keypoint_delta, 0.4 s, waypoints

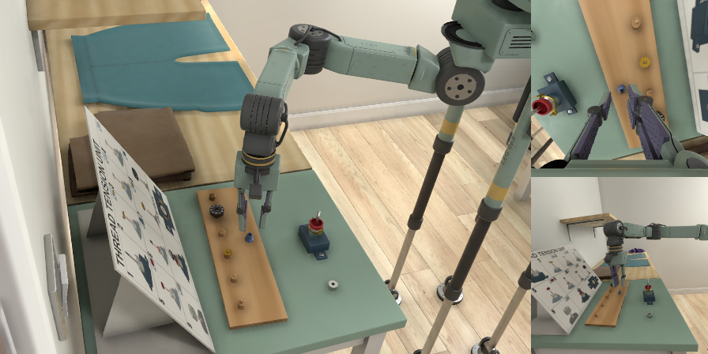R 46 814 865, 1 100 -4, -100 1 4, 27. Camera 885, 6 63 77, 100 -9 0

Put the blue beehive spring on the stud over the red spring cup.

R497536495499500508499499509
